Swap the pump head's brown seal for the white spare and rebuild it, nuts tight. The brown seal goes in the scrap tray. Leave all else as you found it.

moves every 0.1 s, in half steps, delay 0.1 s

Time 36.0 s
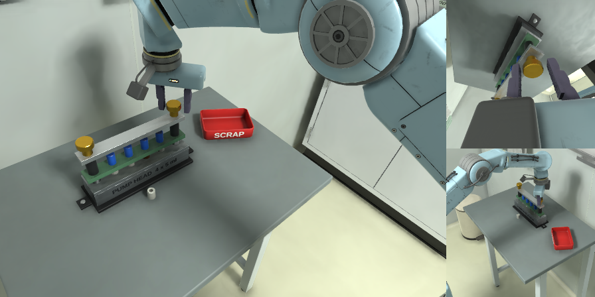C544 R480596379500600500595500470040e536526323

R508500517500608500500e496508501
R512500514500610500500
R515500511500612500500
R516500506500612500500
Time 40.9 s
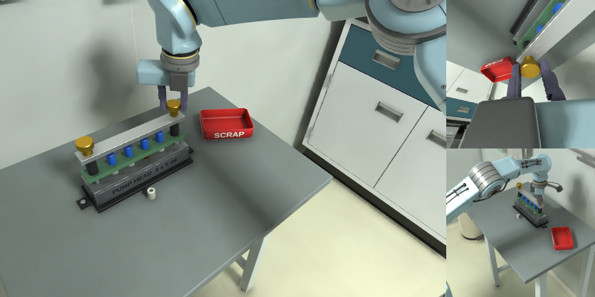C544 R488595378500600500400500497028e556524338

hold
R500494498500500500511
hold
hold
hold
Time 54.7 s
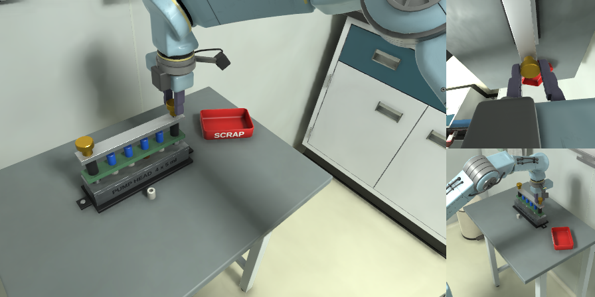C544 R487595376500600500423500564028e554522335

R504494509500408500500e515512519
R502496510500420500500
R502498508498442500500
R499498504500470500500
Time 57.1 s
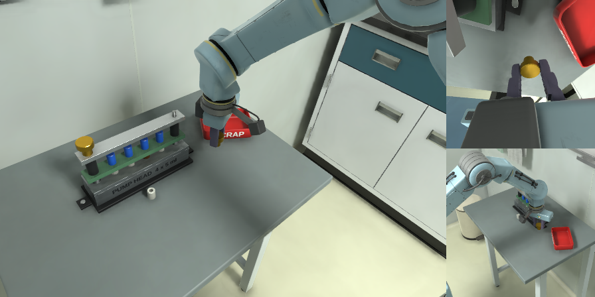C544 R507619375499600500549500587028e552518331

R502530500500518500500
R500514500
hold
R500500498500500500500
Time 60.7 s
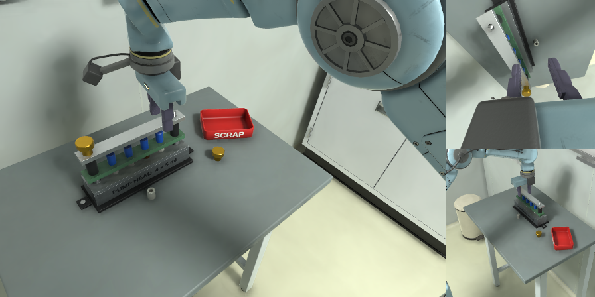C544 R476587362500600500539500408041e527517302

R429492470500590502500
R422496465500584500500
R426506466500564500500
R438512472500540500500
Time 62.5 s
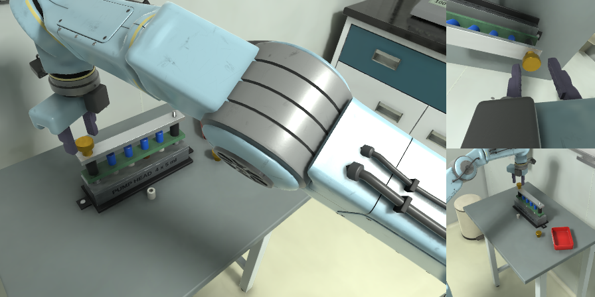C544 R452594352500600499463499407041e516538301

R499514494
R499506496
hold
hold
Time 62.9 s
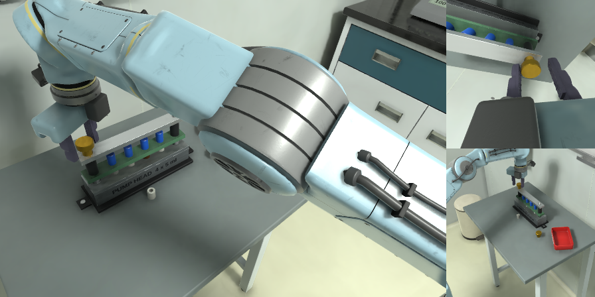C544 R452597351500600499463499407041e515539300

R500500500500500502479
hold
hold
R500500500
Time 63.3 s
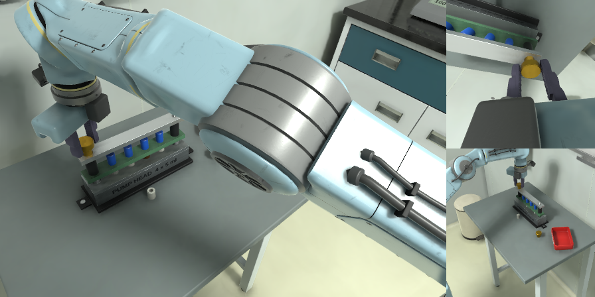C544 R452597351499600499463499407029e515538300

hold
hold
hold
hold
R496500501502474500500
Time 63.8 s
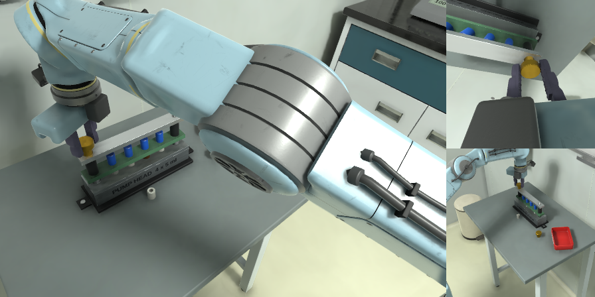C544 R452597351499600499463499407029e515538300

R494500501502444500500
R490500500502418500500
R487500499502402500500
R489500497500396500500
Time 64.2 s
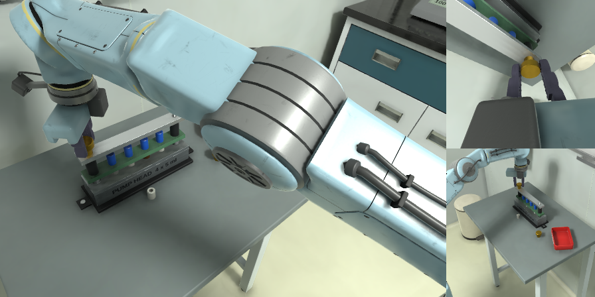C544 R450596351499600500519500402028e516541303

R488500495500398500500
R490500492500396500500
R491500490500394500500
R495500489500394500500
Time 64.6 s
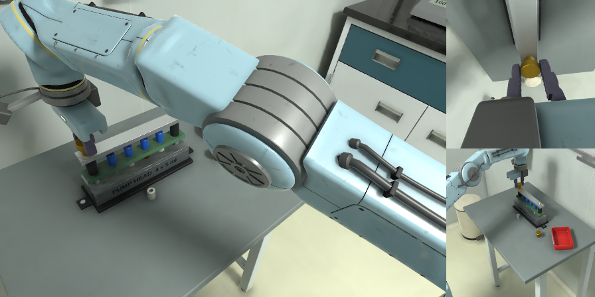C544 R448596350499600500577500436028e516543305

R497500488500394500500
R499500488500394500500
R503500487500394500500
R505500488500394500500
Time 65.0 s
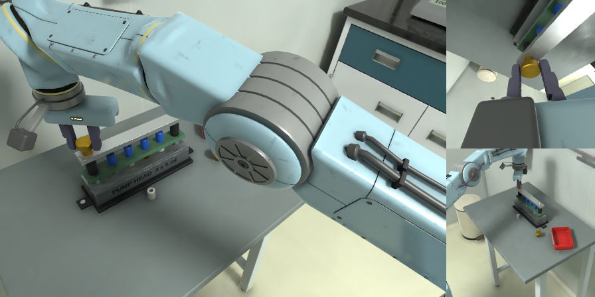C544 R447596347499600500598501521028e516541305

R507500488500396500500
R510500491500396500500
R513500493500394500500
R513500495500392500500
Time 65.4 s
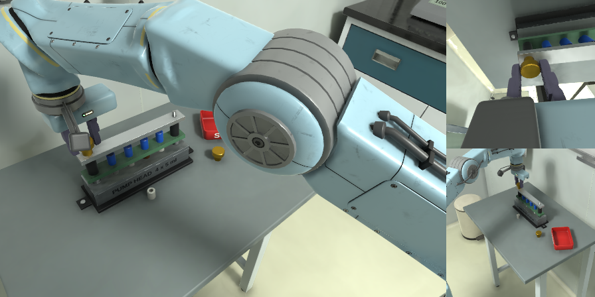C544 R448596345499600500553501585028e519535304

R514500497500394500500
R515500501500394500500
R515500503500394500500
R514500505500394500500
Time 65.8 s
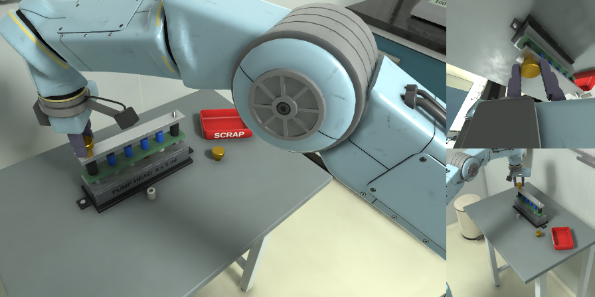C544 R451596344499600500485500599028e521532306

R512500507500396500500
R511500510500396500500
R509500512500398500500
R507500513500398500500
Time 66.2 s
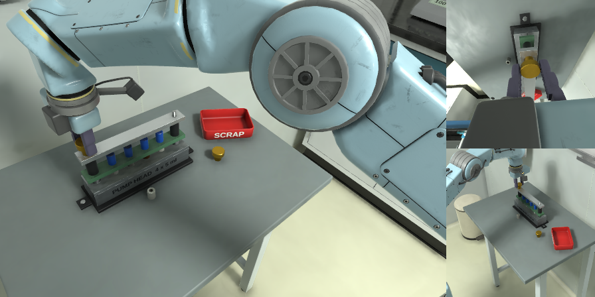C544 R453596346499600500420499560028e524529310

R505500513500398500500
R503500512500410500500
R500500510500426500512
R499500506500454500500
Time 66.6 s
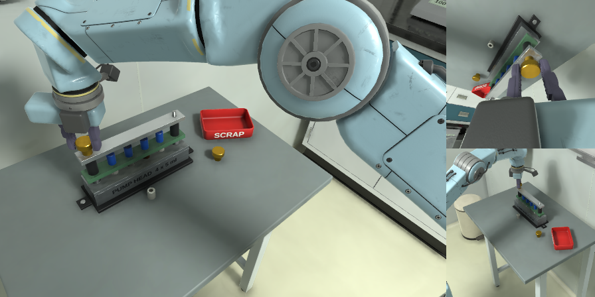C544 R454596348499600500401499487031e527530314

R499500502498480500500
hold
hold
hold
R505502497500528500500
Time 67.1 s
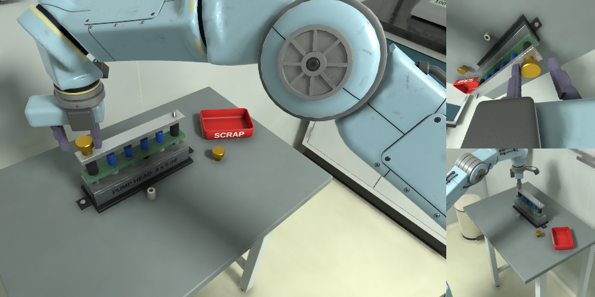C544 R454596349499600500402499479041e527531315

R509502494500558500500
R505498488500580500500
R499498486500592500500
R494500485500598500500
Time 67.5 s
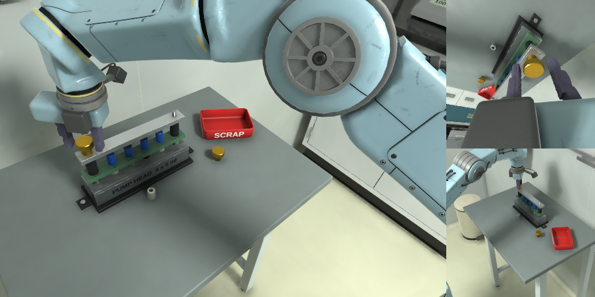C544 R455596347499600500403499524041e527527312

R490500486500604500500
R489500488500604500500
R487500491500604498500
R486500493500604498500
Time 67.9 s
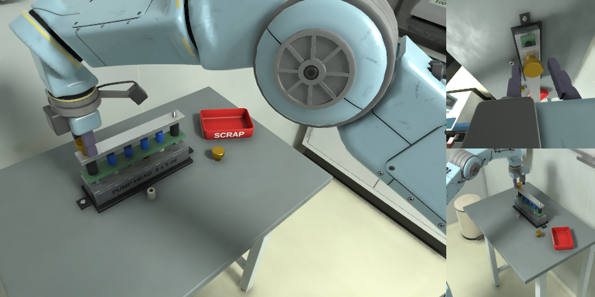C544 R453596344499600500449500586041e523528307

R483500496500606500500
R484500500500608500500
R482500502500610500500
R483502506500610500500
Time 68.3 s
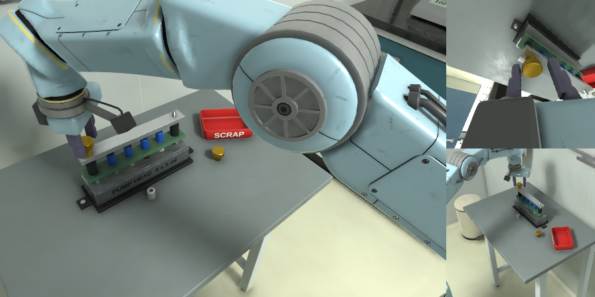C544 R450596344499600499516501599041e520531305

R485500508500610500500
R489500513500608500500
R491500514500610500500
R496502515500606500500
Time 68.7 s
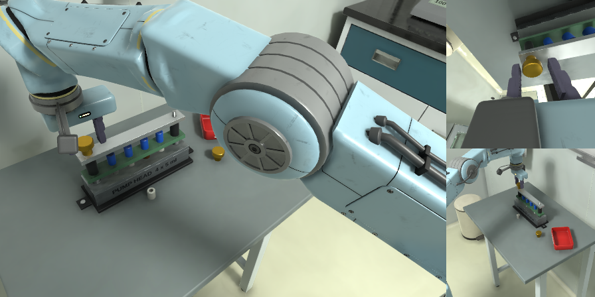C544 R446596346499600500589501546041e516541304

R497500515500604502500
R500500516499604504500
R504500517499604504500
R508500517499606502500
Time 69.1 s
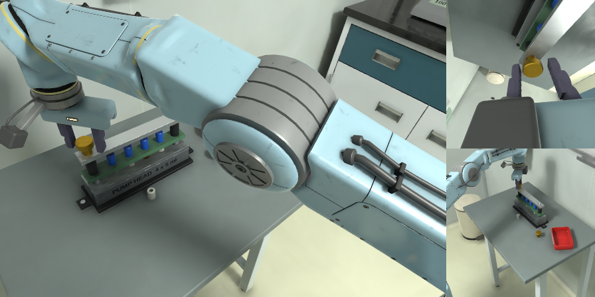C544 R446596349497600501595503469041e516543305

R510500514498608500500
R513500511498608499500
R514502509498606499500
R515500504498604499500
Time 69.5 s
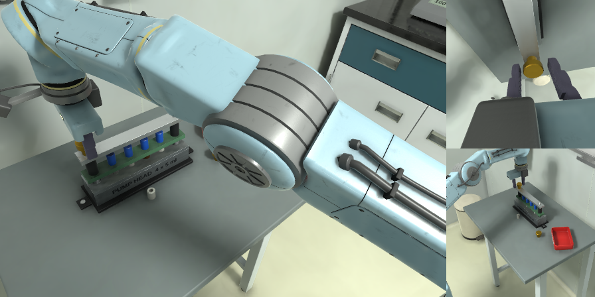C544 R449596352499600501543501410041e516543304

R514500499498602499500
R513500495500598500482
R511498493500584500500
R506498492500564500500
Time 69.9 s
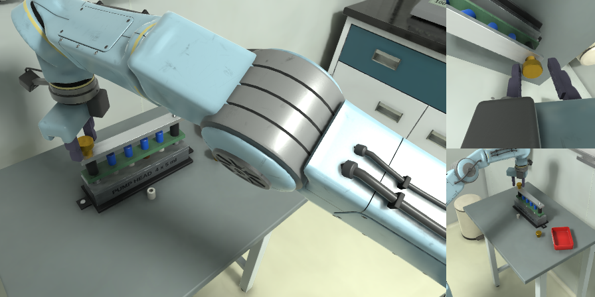C544 R452596352499600500469500405037e515539300

R503502497500532500500
hold
hold
R496502501500472500500
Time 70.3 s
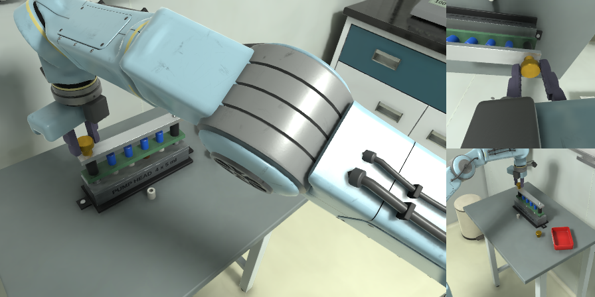C544 R452596351499600499449499414029e515538299

R492502502500442500490
R490502502500418500500
R488502501500402500500
R487502499500396500500
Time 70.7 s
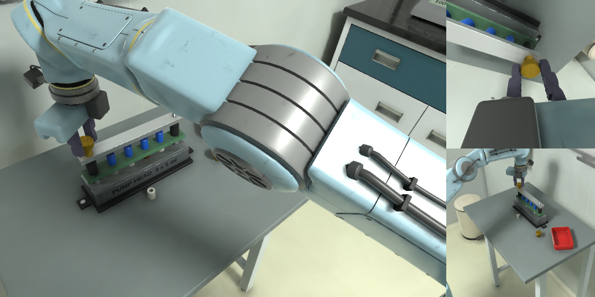C544 R451596351499600500494500400028e516540303

R489502497500396500500
R490502494500394500500
R490502492500394500500
R493502489500396500500
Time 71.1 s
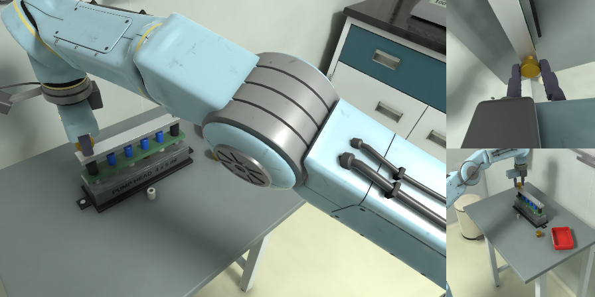C544 R448596351499600500566500425028e516544305

R495502489500396500500
R497502488500392500500
R501502487500390500500
R503502487500390500500
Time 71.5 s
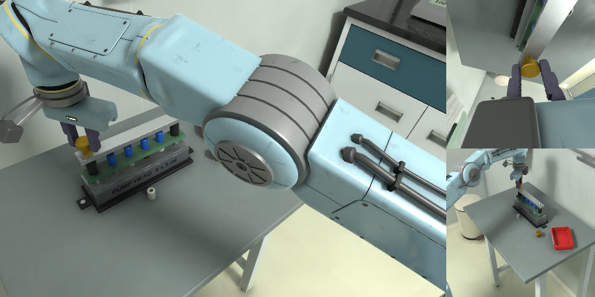C544 R447596349499600500599501484028e516543305

R505502488500390500500
R510502489500390500500
R512502491500388500500
R513502493500390500500
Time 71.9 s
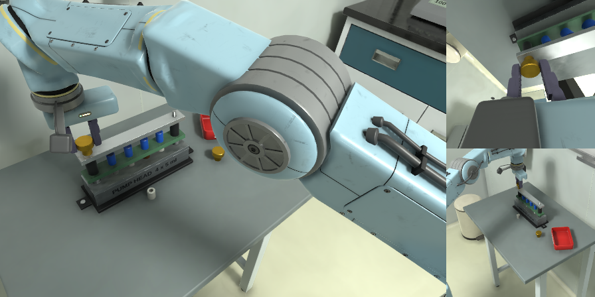C544 R447596346499600500578501562028e518537304

R514502497500390500500
R516502498500390500500
R515502501500390500500
R515502504500390500500
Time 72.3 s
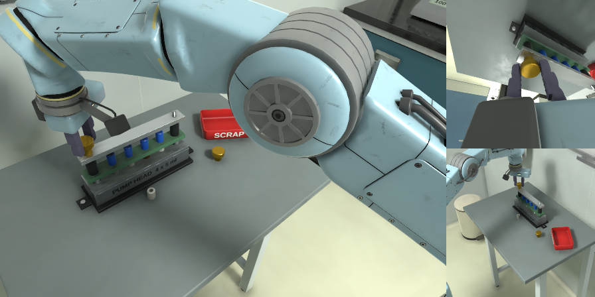C544 R450596344499600500508500600028e521532306

R514502507500392500500
R513502509500394500500
R511502512500394500500
R507502513500396500500
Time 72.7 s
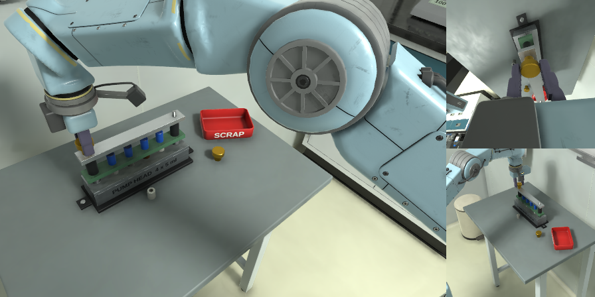C544 R453596345499600500433499575028e524529309

R505502513500398500500
R503502514500404500500
R501502512500416500500
R500502510500436500512
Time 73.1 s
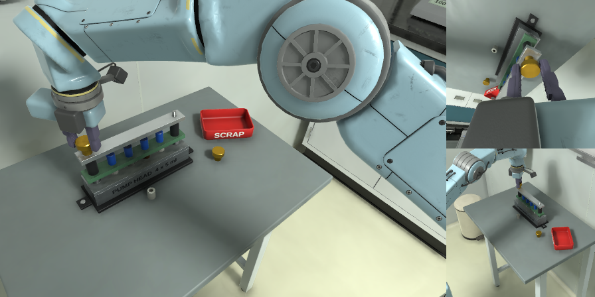C544 R454596348499600500400499501028e527530314

R499502506500466500500
R500502502500490500500
hold
hold
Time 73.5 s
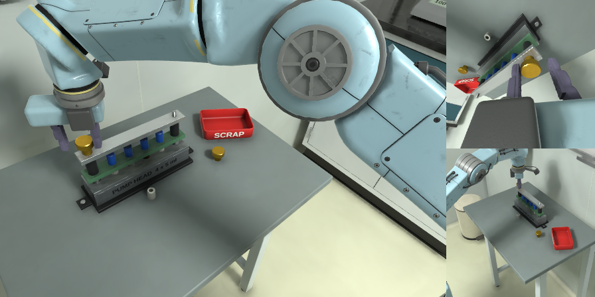C544 R454596349499600500402499479041e527531315

hold
R503500497500528500500
R506500492500558500500
R505498488500578500500
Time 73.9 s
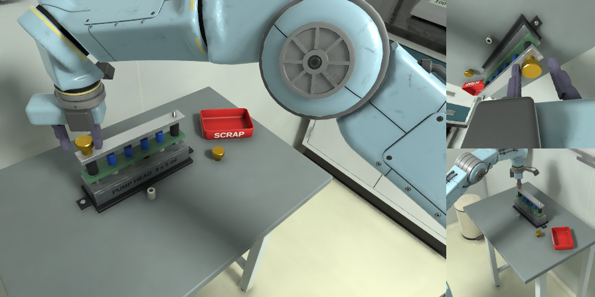C544 R454596348499600500400499494041e527530314

R501498485500592500500
R494500485500600500500
R490502486500602500500
R488500486500604500500
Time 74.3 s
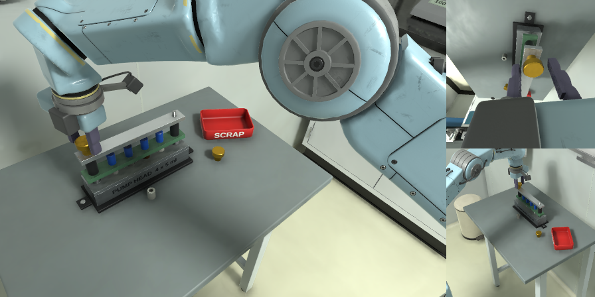C544 R454596345499600500425500566041e525527310

R487500489500606500500
R484500494500606500500
R483500496500606500500
R484500500500608500500
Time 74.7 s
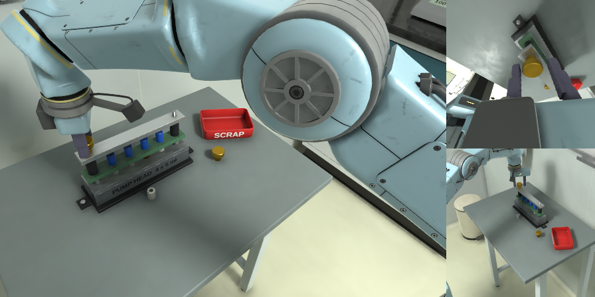C544 R451596343499600500495500600041e522530306

R482500502500610500500
R485500506500610500500
R485502508500610500500
R489500513500608500500
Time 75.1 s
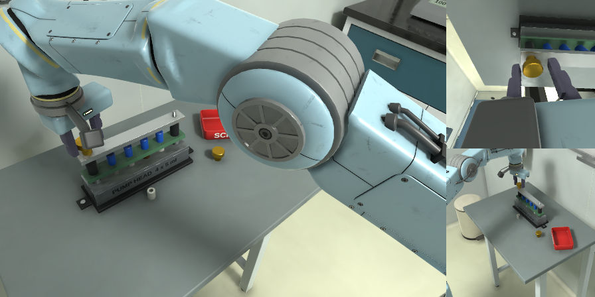C544 R447596345499600500571501570041e518536304

R491502514500608500500
R494500516498606500500
R498500517499604504500
R500500518501606504500
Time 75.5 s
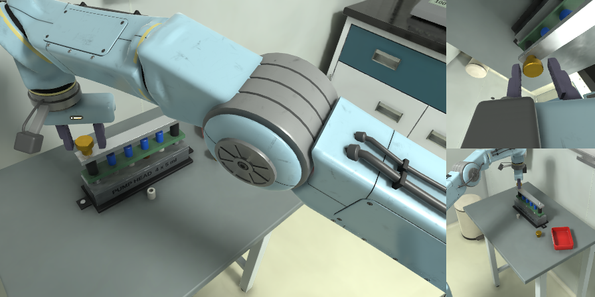C544 R446596348498600500600502498041e516543305

R504498516501604504500
R506502515499604502500
R512500514496606501500
R513500511498608499500
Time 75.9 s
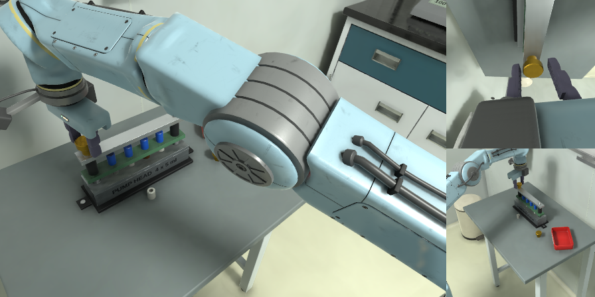C544 R447596351497600501568502426041e516543305

R514500509497606497500
R515500504498604499500
R516500500498604500500
R515500494500600500482
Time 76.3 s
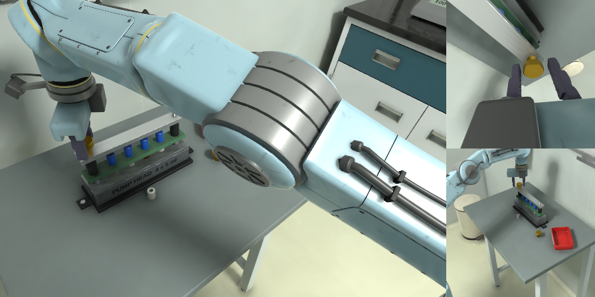C544 R451596352499600500496500400041e516540303

R511500493500586500500
R507500494500564500500
R503498497500532500500
hold
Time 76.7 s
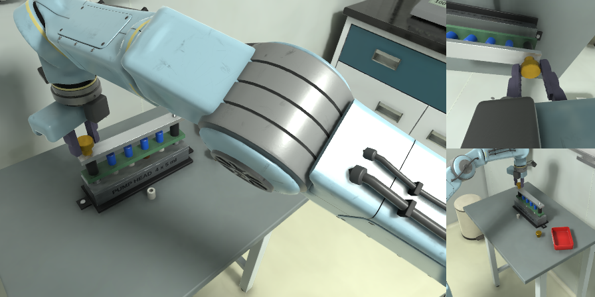C544 R452596351499600500451499413029e515538299

R500498500500500500500
hold
R500498500500500500490
hold
hold
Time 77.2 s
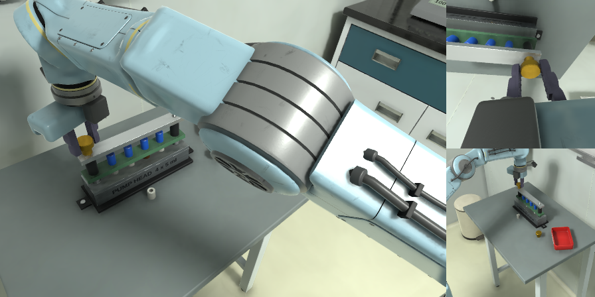C544 R452596351499600500450499414029e515538299

hold
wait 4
R497496503500472500500
R493496504500442500500
R490496502500418500500
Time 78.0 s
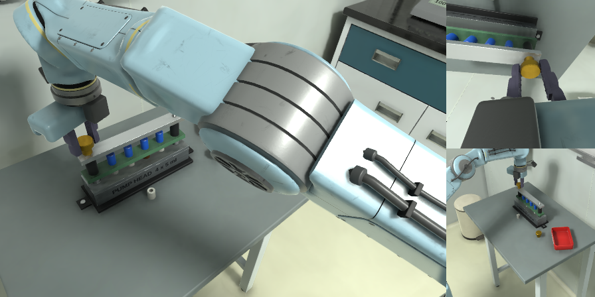C544 R452596351499600500463500407028e515539301

R488496501500404500500
R487496499500396500500
R489496497500396500500
R490496494500394500500
